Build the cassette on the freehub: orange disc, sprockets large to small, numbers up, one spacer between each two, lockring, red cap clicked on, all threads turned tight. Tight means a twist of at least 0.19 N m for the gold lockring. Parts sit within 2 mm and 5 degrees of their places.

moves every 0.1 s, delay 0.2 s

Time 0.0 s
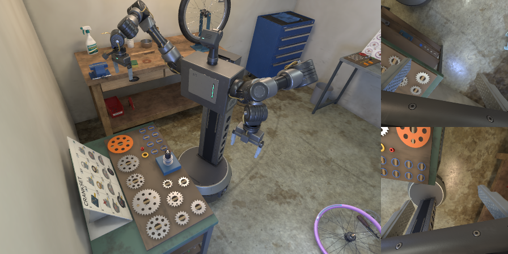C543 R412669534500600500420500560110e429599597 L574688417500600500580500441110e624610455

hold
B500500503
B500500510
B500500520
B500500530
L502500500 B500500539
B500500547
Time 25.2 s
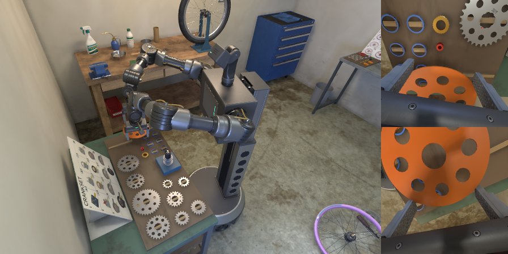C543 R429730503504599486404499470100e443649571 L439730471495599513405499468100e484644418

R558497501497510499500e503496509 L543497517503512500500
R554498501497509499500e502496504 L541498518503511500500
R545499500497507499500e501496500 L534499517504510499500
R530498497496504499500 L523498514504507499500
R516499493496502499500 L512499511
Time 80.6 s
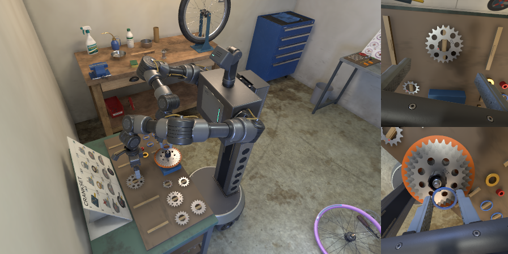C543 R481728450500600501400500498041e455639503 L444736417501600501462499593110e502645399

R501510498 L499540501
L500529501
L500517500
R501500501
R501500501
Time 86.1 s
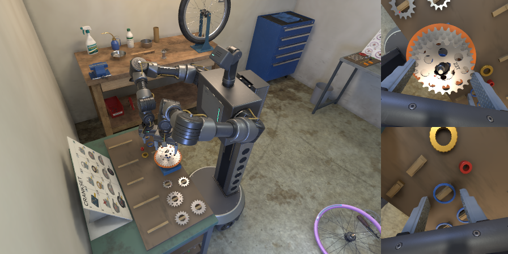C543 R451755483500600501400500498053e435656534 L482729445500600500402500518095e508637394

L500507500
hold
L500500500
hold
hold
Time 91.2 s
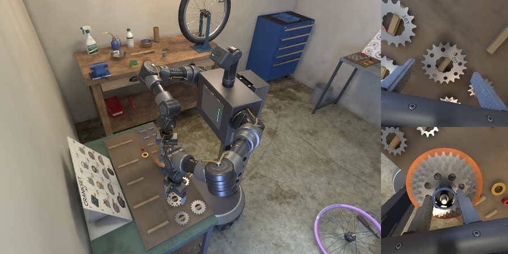C543 R483733446500600500400500498041e457643498 L497754392500600500422500562096e538656357

R500500500
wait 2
L500502500
L500506500
R500501500 L500511499
R500502500e502498499 L500513499
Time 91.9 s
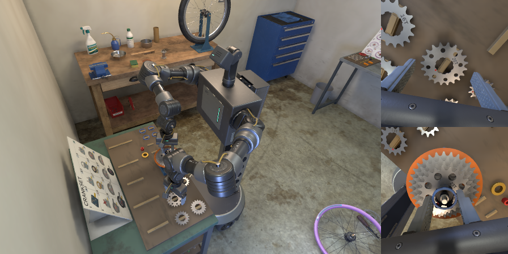C543 R483733446500600500400500498041e457643498 L497755392500600500422500562096e538658357

R500503500 L500509500
R501503500 L500504500500500500474
R501503501
hold
hold
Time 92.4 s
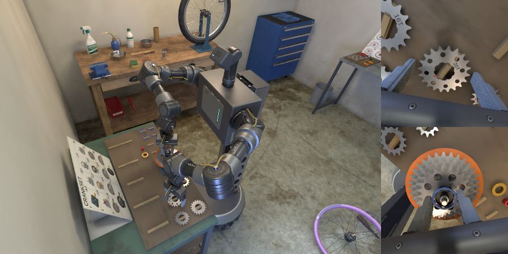C543 R483734446500600500400500498041e457643498 L497760392500600500422500563096e537661357

hold
R500500500
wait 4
R500501500
R500503500
R500507500
R500509500
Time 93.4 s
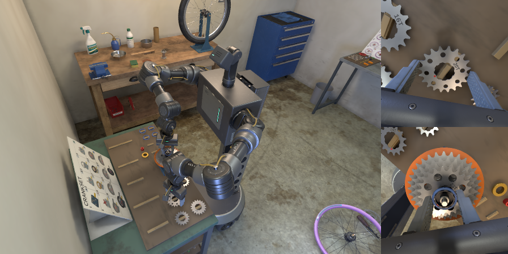C543 R483734446500600500400500498041e457643498 L497760392500600500422500562083e537661357

R500508500
R500505500500500500512
hold
R500501500
hold
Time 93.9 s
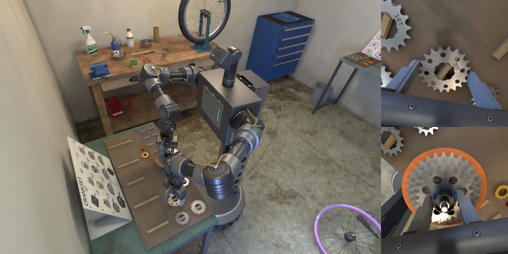C543 R483738446500600500400500498041e457646497 L497760392500600500422500562083e537661357

R500499501 L500499501
R499494505 L500495501
R496488510 L500488504500499500500e498488504
R490480522 L497476513500497500500
R485474534 L494465524499494500500
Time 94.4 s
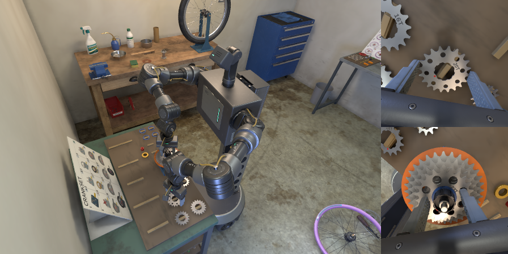C543 R483738446500600500400500498053e456645498 L497760392500600500422500562083e537660357

R482479540 L491459534499491500500
R481490541e482489539 L490460540500490499500
R482497540 L490462541500489499500
R482499539 L490464542501488499500
R481500542 L490469544501488500500
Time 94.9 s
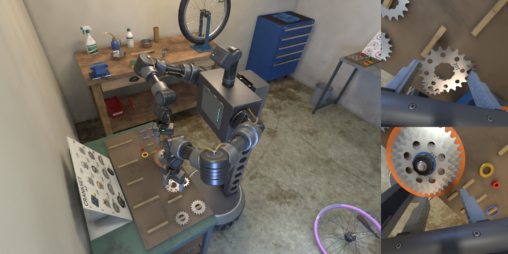C543 R476729460500600500400500498053e448638514 L494745402499600499416500554083e531648363

R480500545 L488474548500487500500e475478534
R478500549 L487484552500486500500e470485539
R477500550 L486493554500486500500e468492540
R477502550 L488499550501487500500e471499538
R479506546 L489501543501488500500
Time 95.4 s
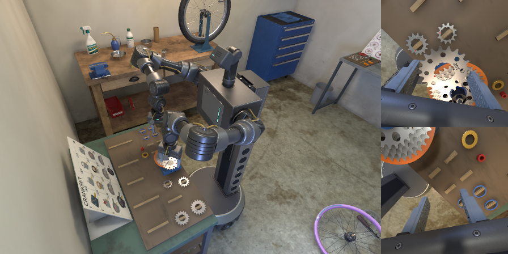C543 R465728484500600500400500498053e440638536 L488728427500600500405500532083e519637380

R484517537 L493506529501492500500
R490528525e493520521 L496511516500496500500
R495536512e492525504 L499512505500498500500
R498540503e491529495 L500510500
R500540499e491531491 L500505499
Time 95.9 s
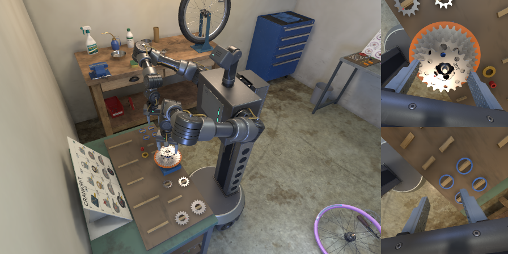C543 R456735505500600500400500498053e436644558 L483730446500600500401500516083e507638394

R500538499e493529491
R500526500
R500515501
R501505500
hold
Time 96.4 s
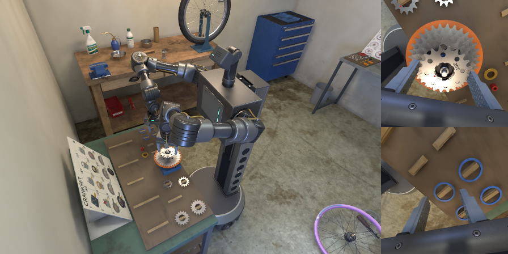C543 R455753506500600500400500498053e432658555 L483733446500600500401500515083e506640395

hold
R500500500
hold
R500501500
R500504500 L500500499
R500508501
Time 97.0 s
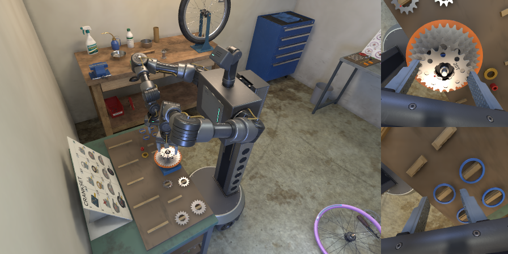C543 R455755506500600500400500498053e432659555 L483733446500600500401500515083e506640395

R500512501 L500502499
R500511501 L500502500
R500507500 L500503500
R500502500500500500476 L501502500
L501502500
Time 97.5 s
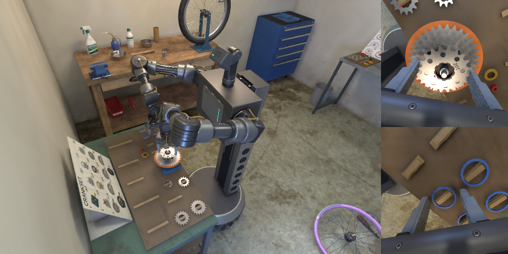C543 R455759506500600500400500498053e431662554 L483734446500600500401500515083e506641395

R500500500 L500501500
L500501500
R500500500
hold
hold
hold
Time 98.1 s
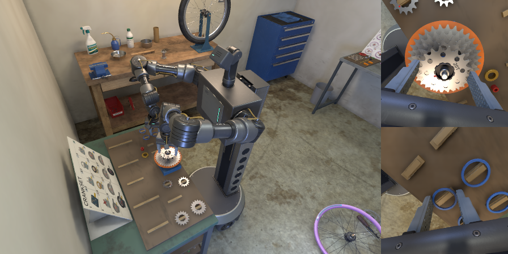C543 R455759506500600500400500498041e431663554 L483735446500600500401500515083e506642394

hold
L500501500
L500503500
L500506500
L500508500
L500507500
L500505500500500500512
hold
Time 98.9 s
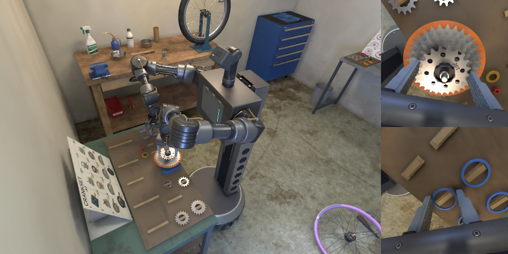C543 R455759506500600500400500498041e431663554 L483737446500600500401500515083e505643394

hold
hold
R500499500 L501499500
R500494499 L503494496
R502487496 L507487490
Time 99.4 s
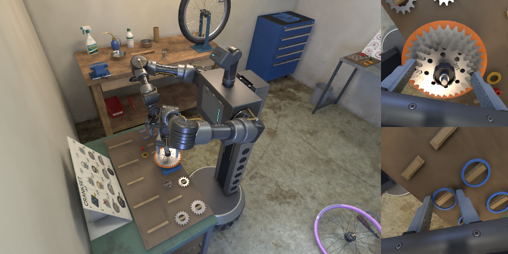C543 R455759506500600500400500498041e431663554 L483738446500600500401500515095e504644395

R506472486 L515478478500501500500
R513462475 L523475468500501500493
R517458465 L527481462500501500500e534484465
R518460460 L527492461500501500500e533491466
R518462459500500500500 L525498462
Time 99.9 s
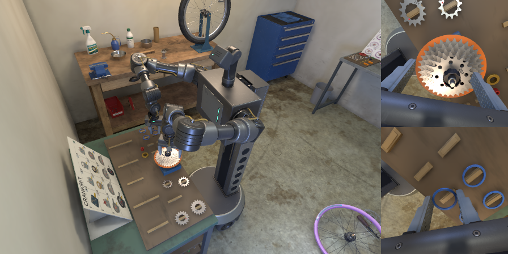C543 R458750501500600500400500498040e433655550 L488730438500600500401500516095e512639386

R519463458e518469463 L525500462500501499500
R521470456e520475459 L528499460500502499500
R523478451e521483455 L531499456
R524489448e521493451 L532500453500501500500e551496470
R524497447e523499450 L532501451500501500500e556497472
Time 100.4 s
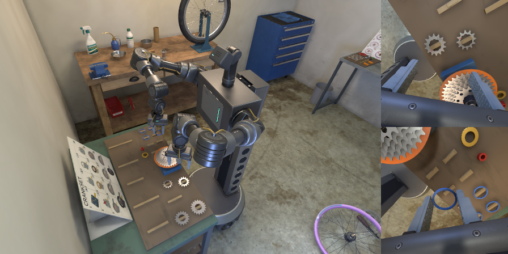C543 R466732482500600500400500498040e441640530 L500728421500600500402500518088e530637369

R523500448 L532501453499502500500e557504472
R522501451 L532503454499502500500e556515474
R518502460 L530513456e551522477
R513505472 L527525460500501500500e543529481
R506510486 L519536472e525532486
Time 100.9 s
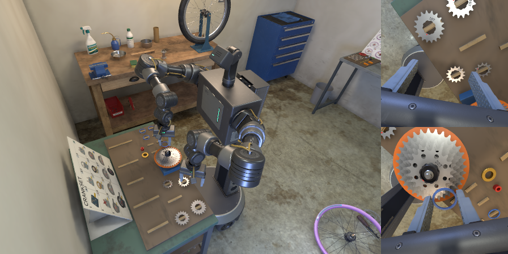C543 R479728454500600501400500498040e453639505 L518729395500600500402500521088e559640354

R501513496 L509541485e507529491
R499509501 L502542495
L500540500
L500528501
L501517500
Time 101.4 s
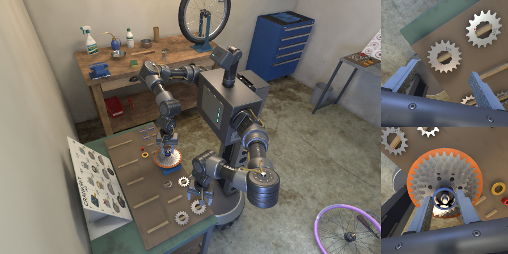C543 R483733446500600500400500498040e457642498 L526747382500600501402500522088e570655347

R500500500
hold
hold
L500500501
hold
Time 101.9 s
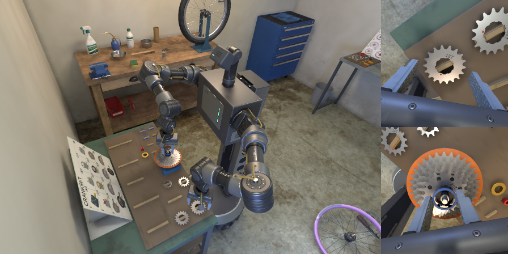C543 R483733446500600500400500498040e457642498 L527755382500600500402500522088e568660346

L500502500
L500504500
R500500499 L500507500
R500501499 L500511500
R501503500 L500512500
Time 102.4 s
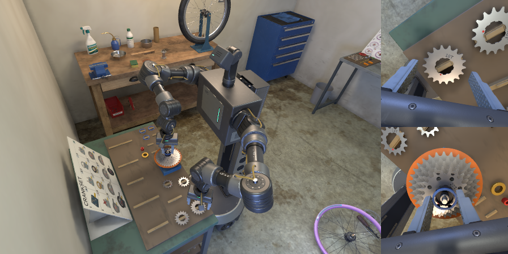C543 R483733446500600500400500498040e457642498 L527756382500600500402500522088e567660346

R500503500
R500503500 L500502500500500500474
hold
hold
R500501500
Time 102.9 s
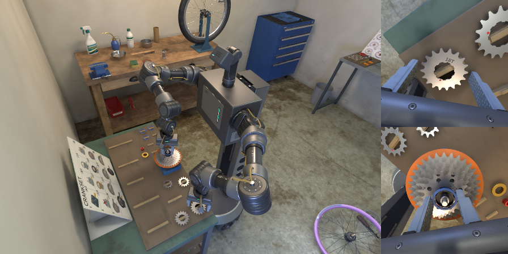C543 R483734446500600500400500498040e457643498 L527760382500600500402500522083e566663346

L500500500
hold
hold
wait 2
R500502500
R500505501
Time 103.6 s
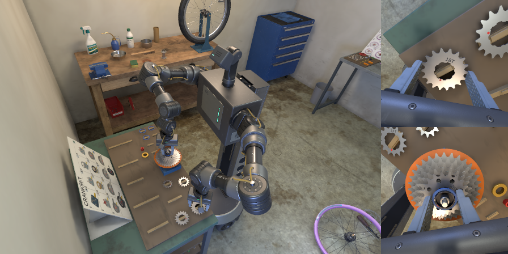C543 R483734446500600500400500498040e457644497 L527760382500600500402500522075e566663346

R500507501
R500506500500500500513
R500504500
hold
hold
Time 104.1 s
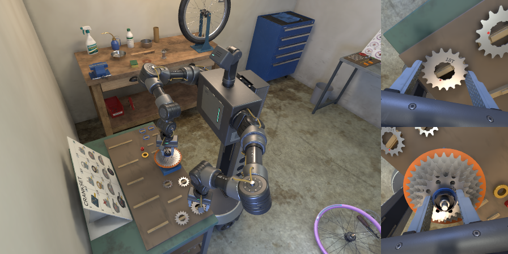C543 R483737446500600500400500498040e457645497 L527760382500600500402500522075e566663346

R500499500 L500499500
R500494501 L499495501
R498487504 L498487504500501500500
R491480513 L492474513500504500500
R483477522 L485462523500507500500
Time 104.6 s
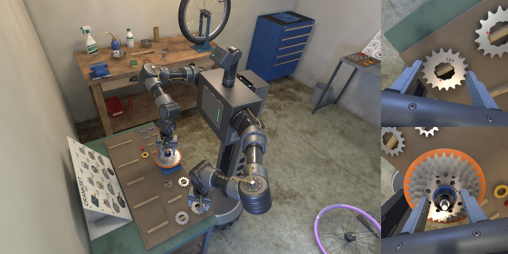C543 R483736446500600500400500498053e457645497 L527759382500600500402500522075e567663346

R476483530 L479457532499509500500
R473493535 L476459536499510499500
R472499536e480496537 L475461538500510499500
R472500536e482496538 L474462538501510500500
R472500537e483497541 L474467539501511500500
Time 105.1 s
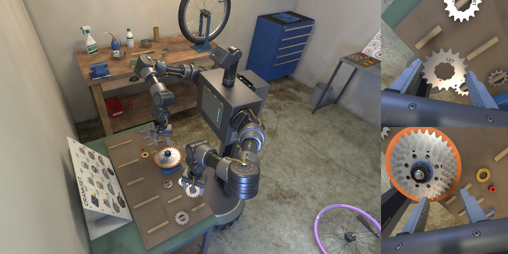C543 R474728457500600500400500498053e450639510 L519742394500600499406500533075e555650351

R470500540 L473473542500512500500
R467500543 L470483545500513500500
R464500546 L467492548500513500500e454487538
R464501546e492495550 L467499548501513500500e455493540
R466503544e497492547 L468500548501513500500e457496542
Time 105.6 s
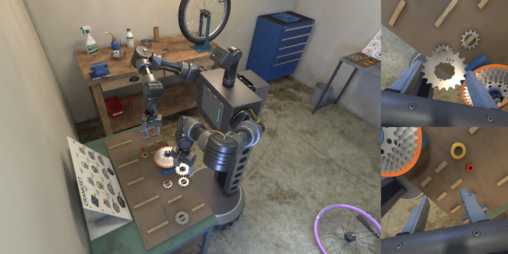C543 R459728477500600500400500498053e441639532 L505727414500600500414500552075e535635366

R473513536e496501535 L469500548500513500500e461499542
R480524527 L470501545500513501500e465501543
R488536515 L474506538500511501500e471504536
R495542506e488533500 L480512528501508500500e478509526
R500543500 L489516515501504500500
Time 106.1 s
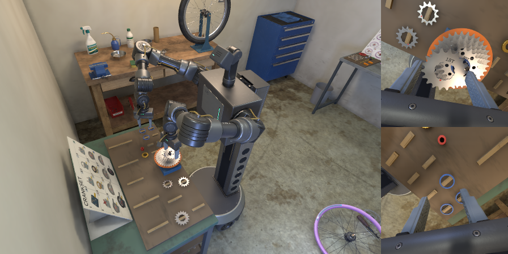C543 R443735497500600500400500498053e437640552 L487727441500600500430501571075e514633388

R501539499 L496516505
R501528499 L500510500500501501500
R501516500 L501504500
R500507500
hold
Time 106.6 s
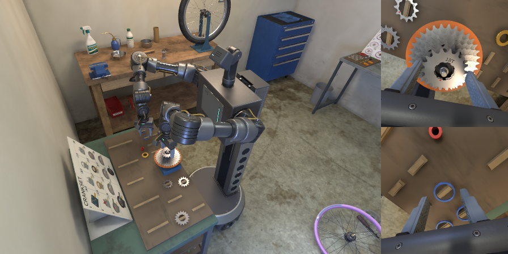C543 R442754498500600500400500498053e433655551 L483733446500600500434500575075e506638396

hold
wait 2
R501502500
R501505501
R501510501 L500501499
R500512500
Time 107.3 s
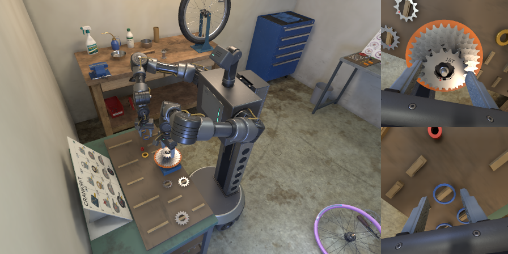C543 R442755498500600500400500498053e432656550 L483733446500600500435500576075e506638396

R500509500 L500502500
R500504500500500500475 L500502500
L501503500
hold
L500501500
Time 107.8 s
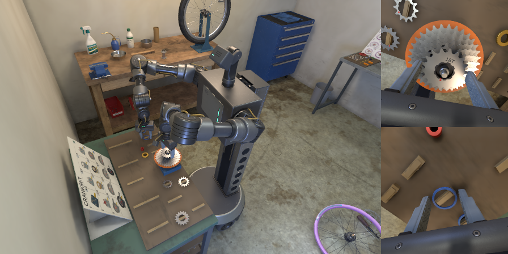C543 R442759498500600500400500498042e432660550 L483734446500600500434500576075e506639396

hold
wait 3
L500502500
L500505500
L500506500
L500506500500500500512
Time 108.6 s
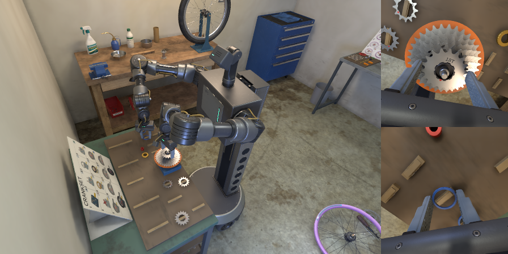C543 R442759498500600500400500498041e432660550 L483735446500600500434500576075e506640395

hold
hold
hold
L501499499
R501495499 L502494496
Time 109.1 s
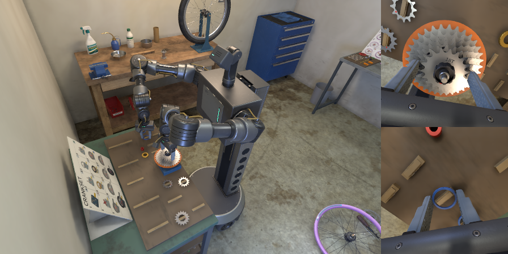C543 R442759498500600500400500498041e432660550 L483737446500600500434500576087e505641396

R503488497 L504488490
R509474489 L507481477500499500500
R515464481 L511477465500499500493
R521460472e510469476 L514483458
R525461467 L514492457e530493467
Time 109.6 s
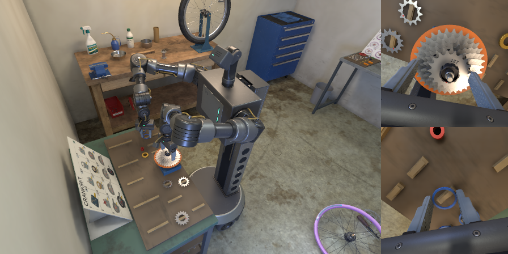C543 R443755497500600500400500498041e432657549 L484733442500600500434500575087e509638391

R526463466 L513498458500499500500e529498470
R527464466 L512499459e529500471
R528469465 L513500457e531503471
R530475462 L514500454
R533486458 L516500450500499500500
